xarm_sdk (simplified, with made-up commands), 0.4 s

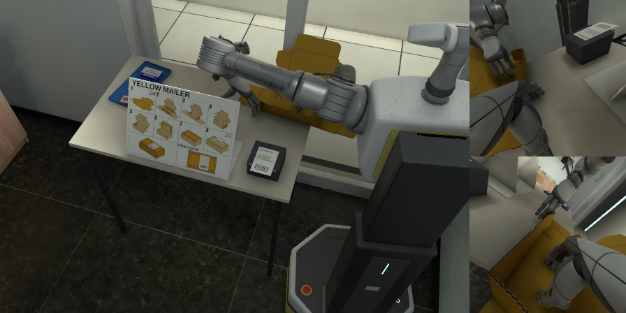R 471 264 808, 0 0 -100, 28 96 0, 51, tips 13 18 134, 25 88 135, 6 83 135, -11 88 131. L 426 561 824, -18 22 -96, 14 97 19, 104, tips 7 25 126, 25 -129 124, 6 -129 125, -10 -130 121. Base. Camera -788 406 2090, 61 8 -79, 12 -99 -1
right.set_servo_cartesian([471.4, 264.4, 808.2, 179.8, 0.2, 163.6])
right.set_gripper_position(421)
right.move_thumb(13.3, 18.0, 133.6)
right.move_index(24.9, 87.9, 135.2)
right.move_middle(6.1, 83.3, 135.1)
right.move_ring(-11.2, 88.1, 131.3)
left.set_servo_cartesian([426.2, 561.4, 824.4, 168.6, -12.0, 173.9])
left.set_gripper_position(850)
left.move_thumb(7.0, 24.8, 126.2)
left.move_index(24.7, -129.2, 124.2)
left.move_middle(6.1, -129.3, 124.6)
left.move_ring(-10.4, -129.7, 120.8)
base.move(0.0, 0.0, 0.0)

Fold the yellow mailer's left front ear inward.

right.set_servo_cartesian([471.3, 260.8, 795.8, 180.9, -0.3, 163.3])
right.set_gripper_position(402)
right.move_thumb(13.3, 17.9, 134.5)
right.move_index(24.8, 87.1, 135.3)
right.move_middle(6.1, 79.9, 136.0)
right.move_ring(-12.0, 88.5, 131.3)
left.set_servo_cartesian([487.5, 525.6, 817.1, 171.9, -12.9, 171.6])
left.move_thumb(6.8, 27.6, 125.0)
left.move_index(24.9, -128.6, 124.2)
left.move_middle(6.3, -129.2, 124.2)
left.move_ring(-11.2, -129.7, 120.7)
base.move(0.1, 0.1, 0.0)
